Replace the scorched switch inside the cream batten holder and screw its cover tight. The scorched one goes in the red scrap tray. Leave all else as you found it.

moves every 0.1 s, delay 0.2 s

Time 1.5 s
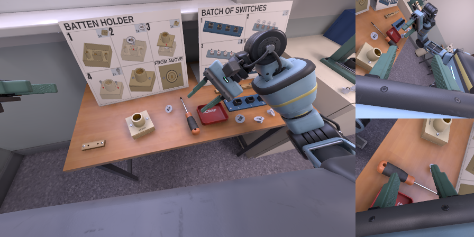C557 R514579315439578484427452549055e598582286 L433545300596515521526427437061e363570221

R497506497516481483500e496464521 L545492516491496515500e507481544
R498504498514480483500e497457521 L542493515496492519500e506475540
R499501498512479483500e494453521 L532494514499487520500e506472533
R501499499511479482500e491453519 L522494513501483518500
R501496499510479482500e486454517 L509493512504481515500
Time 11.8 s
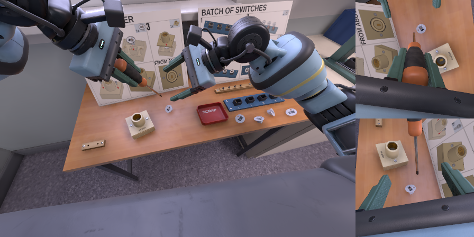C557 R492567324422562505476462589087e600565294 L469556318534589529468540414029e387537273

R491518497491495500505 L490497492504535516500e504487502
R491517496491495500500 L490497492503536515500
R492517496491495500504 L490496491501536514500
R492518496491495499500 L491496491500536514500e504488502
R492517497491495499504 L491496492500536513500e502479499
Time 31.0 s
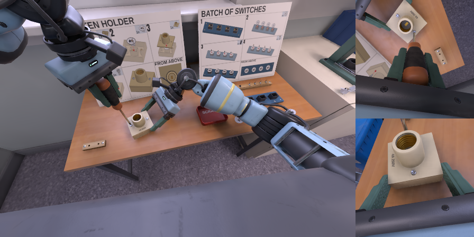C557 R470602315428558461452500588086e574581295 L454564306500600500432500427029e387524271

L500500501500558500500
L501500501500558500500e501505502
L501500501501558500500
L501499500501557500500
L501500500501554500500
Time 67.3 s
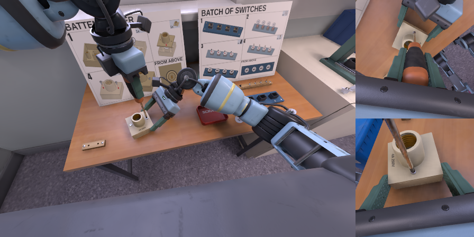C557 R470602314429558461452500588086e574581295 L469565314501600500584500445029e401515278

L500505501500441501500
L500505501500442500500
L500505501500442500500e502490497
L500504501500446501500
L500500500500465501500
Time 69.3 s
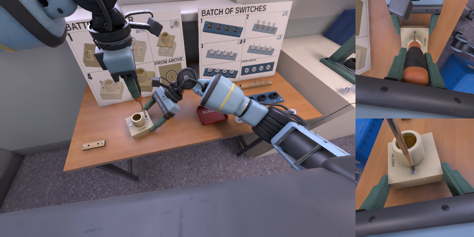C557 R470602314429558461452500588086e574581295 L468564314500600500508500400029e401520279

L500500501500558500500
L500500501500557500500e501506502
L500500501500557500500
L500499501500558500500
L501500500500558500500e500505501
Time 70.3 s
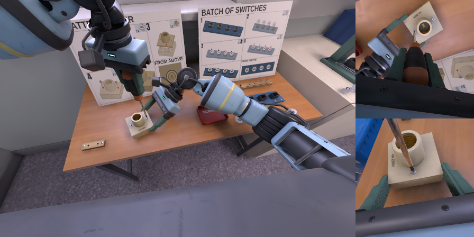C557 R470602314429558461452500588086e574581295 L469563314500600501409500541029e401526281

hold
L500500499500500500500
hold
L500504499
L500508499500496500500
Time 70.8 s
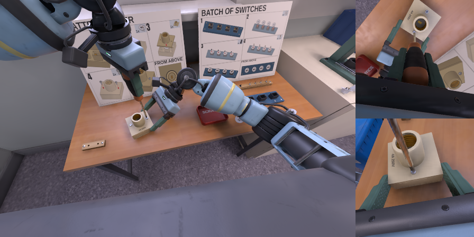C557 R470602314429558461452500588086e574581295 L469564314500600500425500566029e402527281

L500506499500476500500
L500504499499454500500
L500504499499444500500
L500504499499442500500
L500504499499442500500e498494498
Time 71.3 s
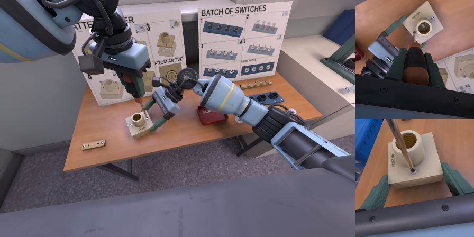C557 R470602314429558461452500588086e574581295 L469565314500600501401500516029e401527281

L500504499499441500500e498494498
L500504499499441500500e499493499
L500504499499441500500
L500504499499442500500
L500504499499442500500
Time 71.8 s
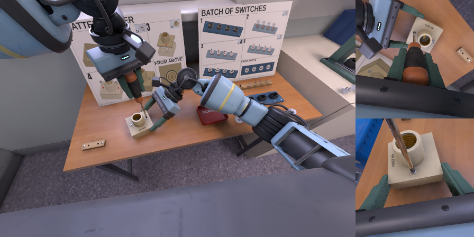C557 R470602314429558461452500588086e574581295 L468565314500600500432500427029e401523280

L501504500499441500500
L501504500499441500500e499494498
L501504499500442500500e500492498
L500504499500442500500e501491498
L500504500499442500500
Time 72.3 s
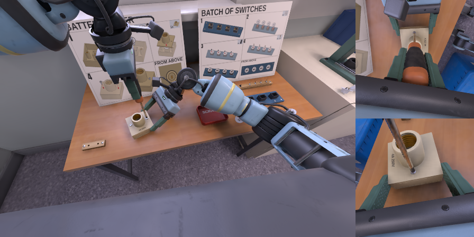C557 R470602314429558461452500588086e574581295 L469565314500600500534500406029e401520279

L500504500499441500500
L501504500499441501500
L501505500499441501500
L500505500499441501500e503489498
L500505500499442500500
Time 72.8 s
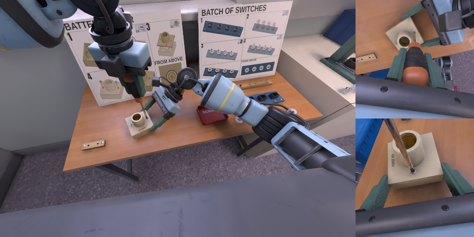C557 R470602314429558461452500588086e574581295 L469564314500600501600500497029e401515278

L500505500499442500500
L500504500499446501500
L500500500499465501500
L500496499499491500500
L499495499500522500500
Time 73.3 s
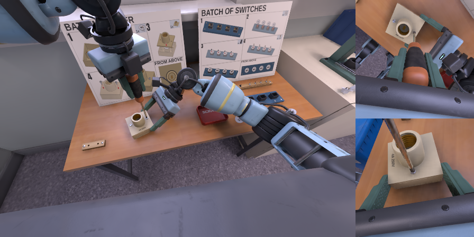C557 R470602314429558461452500588086e574581295 L469565314500600501564499577029e402511277

L500497499500545500500e500505502
L500500500500556500500
L500500500500558500500
L500500500500558500500
L500500500501557500500e499507502
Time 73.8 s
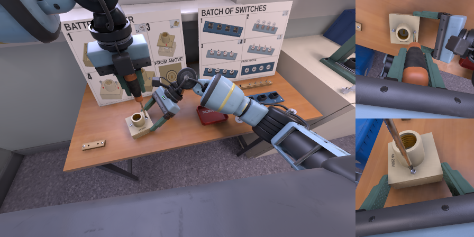C557 R470602314429558461452500588086e574581295 L469563314500600500599500514029e401514278

L500500500501557499500
L499499499500558500500
L499500500500558500500
L500500500500558500500e499506501
L500500500500558500500
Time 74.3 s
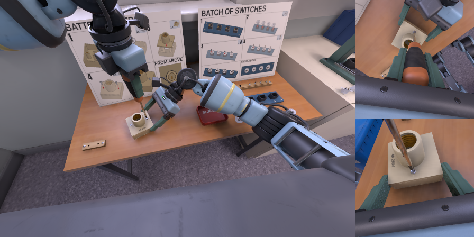C557 R470602314429558461452500588086e574581295 L469564314500600500559500419029e401519279

L500500500500558500500
L500500501500558500500
L500499501501558500500e500504501
L500499500500558500500
L499500500500558500500
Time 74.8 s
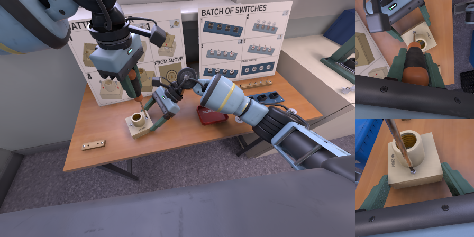C557 R470602314429558461452500588086e574581295 L469563314500600500465500406029e401522280

L500501501500558500500
L500500501500558500500
L500499500500557500500e501503501
L500500500500557500500
L500500500501558500500
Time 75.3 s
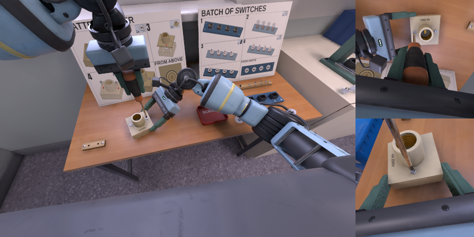C557 R470602314429558461452500588086e574581295 L469564314500600500401500487029e402526281

L500500500500554500500
L500499500500534500500
L501500500500512500500
hold
hold
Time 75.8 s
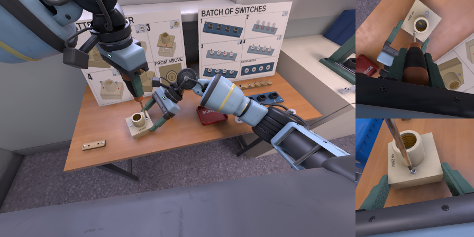C557 R470602314429558461452500588086e574581295 L469564314500600500425500566029e402529282

L499504501
L499507502500496500500e497496498
L499506501500477500500e496486496
L499503500500456500500e496487496
L500503500500446500500
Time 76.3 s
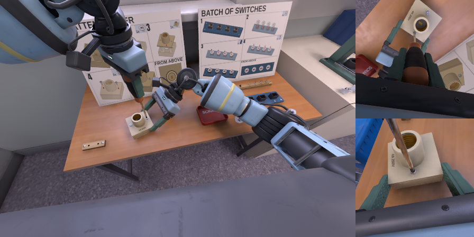C557 R470602314429558461452500588086e574581295 L469565314500600500416500554029e401526281

L500503500500443500500
L500504500500443500500e499494498
L500504499500443500500e500491498
L500504500500443500500e499494498
L500504500500443500500e501494499
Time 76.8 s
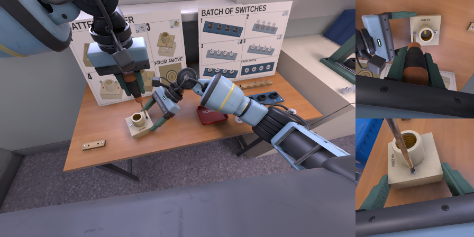C557 R470602315429558461452500588086e574581295 L468565314500600500410500456029e401522280

L500504500500443500500e501494499
L501504500500443500500e500493498
L501504500500443500500e500493498
L501504500500443500500e500493498
L501504500500443500500
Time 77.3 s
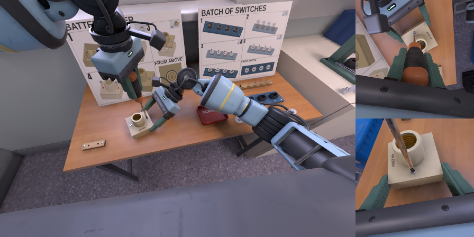C557 R470602314429558461452500588086e574581295 L469564314500600500494500400029e401517279

L501504500500443500500
L501504500500445500500
L501504500500446500500
L500504500500445500500
L500504500500443500500
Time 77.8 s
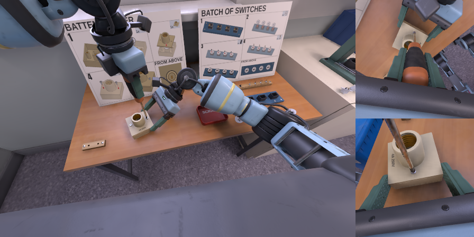C557 R470602314429558461452500588086e574581295 L469565314500600500583500444029e401514278

L500504501499443500500
L501504501499444501500
L501504500500443501500
L500504500500443500500e502490497
L499504500500443500500e502489496
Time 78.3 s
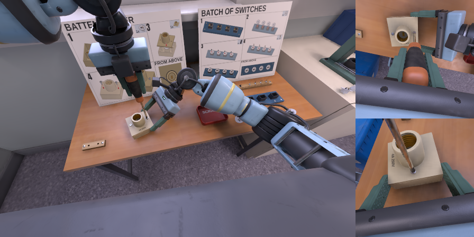C557 R470602314429558461452500588086e574581295 L469565314500600500594500535029e402511277

L499504501499443500500e503490497
L500505500499443500500e503490497
L500505500499446501500
L500505500500465501500
L499505500500486500500
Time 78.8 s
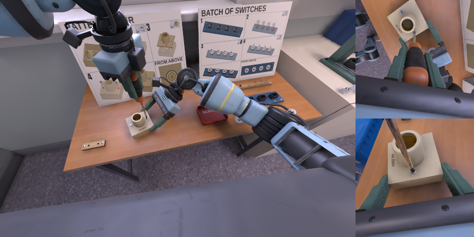C557 R470602315429558461452500588086e574581295 L469565315500600500507500600029e404504275

hold
hold
L500496500
R500500500500500500519 L500490500
L501490500
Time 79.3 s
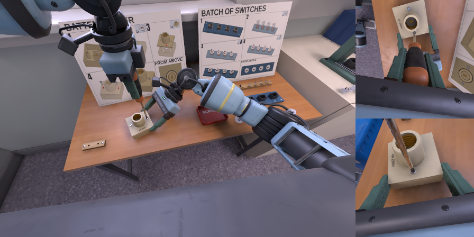C557 R470602314429558461452500588086e574581295 L469564314500600500494500600029e403503274

L501496499
hold
R501500501 L500499500
R505496503 L500495500
R510491506 L500491500
R518483510 L500484500
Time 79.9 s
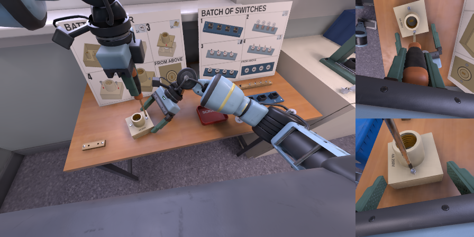C557 R470602315429558461452500588105e574580295 L469561314500600500494500600029e404501274

R526476513500500500496 L500479500500501500500
R531471513 L502479501501504499500
R533469511500500500494 L503484503504509497500
R533468509 L505493506508517494500
R532467507500500500495 L507501508511524491500
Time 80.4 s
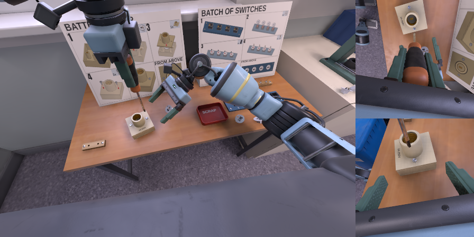C557 R481592320428558461452500588101e581576296 L469553314501600501497499600029e404499272

R532467507 L508505509513528491500
R532468507500500500495 L509507510516530492500e481515496
R527471506502501500500 L509507510518530493500e481515495
R520473505506503501494 L509506509519529494500e481517495
R509478503512507501500 L509506509520528495500e483519496
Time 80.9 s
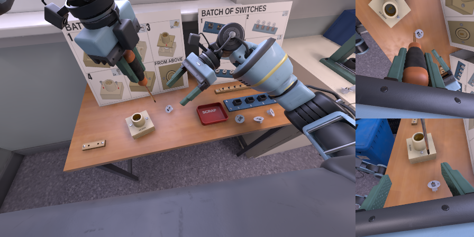C557 R501572324428558462453499588086e595566296 L474554319521596521544472585029e394506270

R500482503516510502494 L509506509521527496500e483519495
R494484502518511502500 L508505509523526497500e485518495
R493485502520512501494 L508505509524525498500e486518495
R493485502521512500500 L509505509525524500500e488518496
R494485502520512500494 L509506509526523501500e489518496
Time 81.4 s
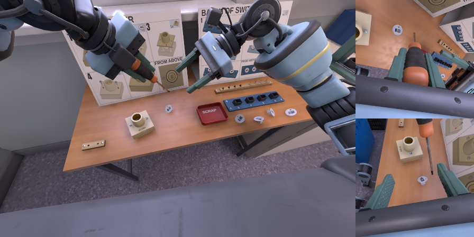C557 R503561326423563491468474591069e604561293 L478557324543581540574443536029e386516268

R494485502519512500500 L508505509527521501500e489517495
R495486502518511499500 L507504508525518502500
R496489501514508499500 L505503505519512502500
R498493501509505499500 L503502503513508501500
R499497501 L501501502
